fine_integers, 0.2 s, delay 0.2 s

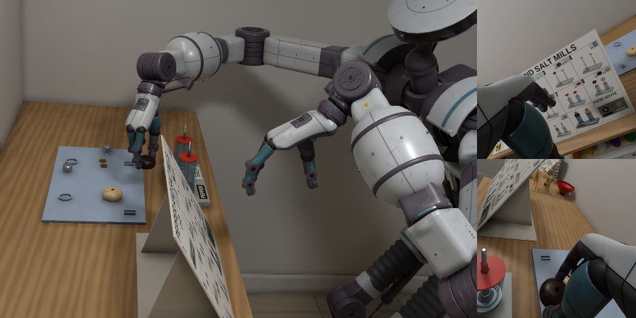R 762 -222 101, -10 9 -99, 65 76 0, 29, tips 21 24 153, 22 92 154, 9 56 79. L 563 210 251, 0 0 -100, -100 0 0, 119, tips 22 14 152, 30 -130 154, 6 -130 154. Base. Camera 1065 1231 809, -33 -85 -42, -94 30 13
76221,-22238,10129,-10518,-28253,-739,2906,2143,2450,15293,2173,9180,15417,868,5612,7883,56317,21049,25138,22208,-22212,-7,11900,2153,1361,15192,2989,-12961,15359,580,-13013,15447,0,0,0

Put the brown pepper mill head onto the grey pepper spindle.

70590,-21033,17984,-11886,-27768,-828,1399,2245,3807,15078,2380,7898,15210,870,5624,7886,56283,21072,25151,22209,-22217,-10,11900,2153,1361,15192,2989,-12961,15359,580,-13013,15447,8,9,2
